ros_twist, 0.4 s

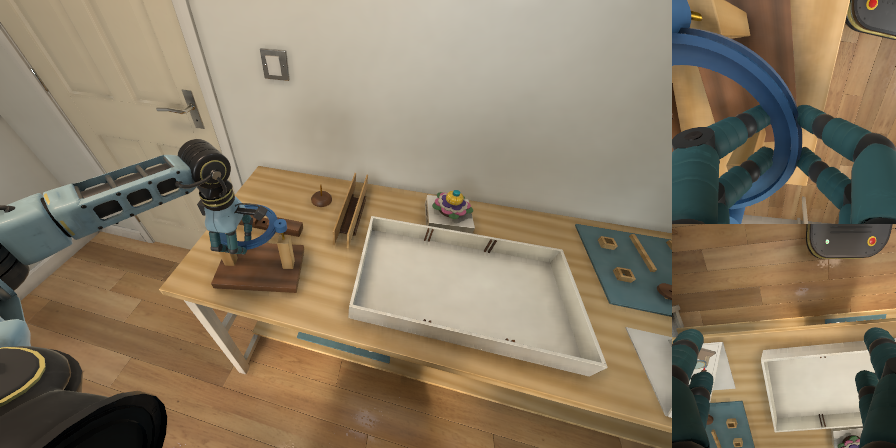R 308 -360 370, 0 0 -100, 0 100 0, 112, tips 19 -66 131, 19 66 131, -19 66 131, -19 -66 131. L 446 385 184, 3 1 -100, -98 -19 -3, 12, tips 19 14 130, 19 -14 131, -19 -14 130, -19 15 130. Base. Head 20 46. Camera 129 28 681, 65 24 -72, 34 -94 0

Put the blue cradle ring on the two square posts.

right_twist: {linear: {x: 0.000, y: 0.000, z: 0.000}, angular: {x: 0.00, y: 0.00, z: 0.00}}
right_gripper: {position: 0.112}
right_thumb: {thumb_x: 0.000, thumb_y: 0.000, thumb_z: 0.000}
right_index: {index_x: 0.000, index_y: 0.000, index_z: 0.000}
right_middle: {middle_x: 0.000, middle_y: 0.000, middle_z: 0.000}
right_ring: {ring_x: 0.000, ring_y: 0.000, ring_z: 0.000}
left_twist: {linear: {x: -0.001, y: 0.002, z: -0.023}, angular: {x: 0.00, y: 0.00, z: 0.00}}
left_gripper: {position: 0.000}
left_thumb: {thumb_x: 0.000, thumb_y: 0.000, thumb_z: 0.000}
left_index: {index_x: 0.000, index_y: 0.000, index_z: 0.000}
left_middle: {middle_x: 0.000, middle_y: 0.000, middle_z: 0.000}
left_ring: {ring_x: 0.000, ring_y: 0.000, ring_z: 0.000}
cmd_vel: {linear: {x: 0.000, y: 0.000}, angular: {z: 0.000}}
head: {pan: 0.00, tilt: 0.00}
